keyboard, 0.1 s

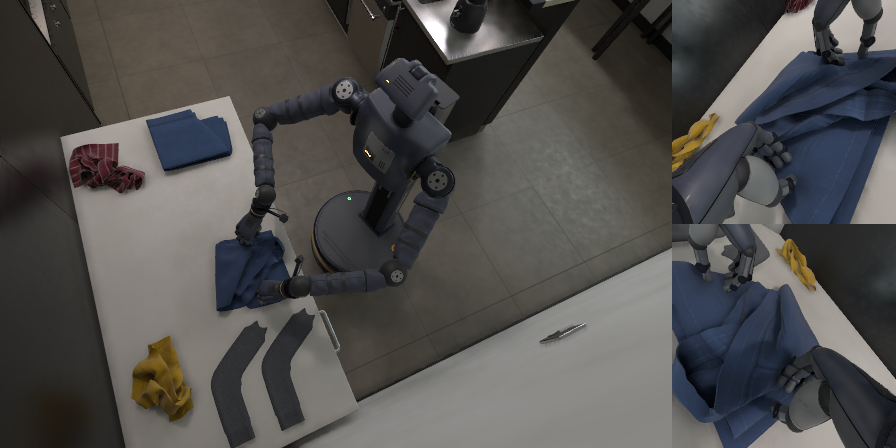R -162 1452 586, 0 100 0, -61 0 -80, 20, tips 15 30 124, 21 66 125, 4 64 125, -12 65 122, -28 67 109. L -75 1453 378, 0 100 0, 99 0 -12, 17, tips 15 -32 124, 21 -65 125, 4 -65 125, -13 -62 122, -27 -64 109. Base. Camera 2252, 10 90 42, 99 -11 0

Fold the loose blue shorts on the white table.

R> d6 w2 x1 index 0 2 0 ring 0 -2 0 little 0 -1 0 L> d6 w2 x13
